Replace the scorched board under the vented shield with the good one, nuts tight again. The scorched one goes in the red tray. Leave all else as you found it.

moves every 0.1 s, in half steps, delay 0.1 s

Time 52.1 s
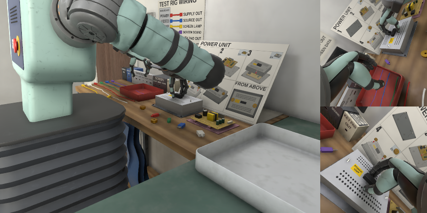C519 R519566485500600500580500560031t512517605i520561605m506561605e531528403 L477551517500600500401500487041t512487604i520434605m505434605e386507544

Rt500505500i500495500m500496501
Rt500504500i500495500m500495500
Rt500504500i500495500m500494500
Rt500505500i499495500m500494500
Rt500505500i499494500m500495500
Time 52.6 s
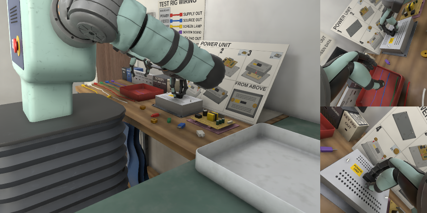C519 R519566485500600500580500560016t513525605i521553605m506554605e531528403 L477551517500600500401500487041t512487604i520434605m505434605e386507544

Rt500505500i499500500m500494500
Rt500504499i500497499m499497499
Rt501510496i499494498m499495497
Rt502517493i499491497m499492495
R498486498t502517493m499491495
R498466498t502517494i498490497m499491496
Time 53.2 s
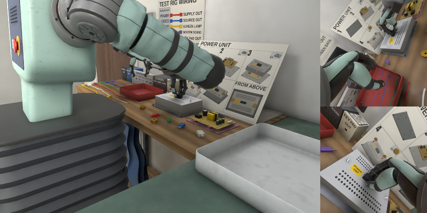C519 R519566485500600500580500560010t513528605i520551606m505551606e531528403 L477551517500600500401500487041t512487604i520434605m505434605e386507544

R498442498
R498420498m500491496
R504420489
R513436476
R527458453 L501496496
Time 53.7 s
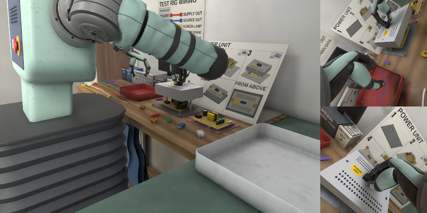C519 R520551485500600500580500560009t513528604i520550606m505550605e534521405 L477550517500600500401500487041t512487604i520434605m505434605e386507544

R546480422500498500500
R556492402500496500500 L508496490500496500500
R562496393 L521496480500492500500
R565496389500498500500 L540500466502486500500
R565496389500496502500 L564504448502478500500
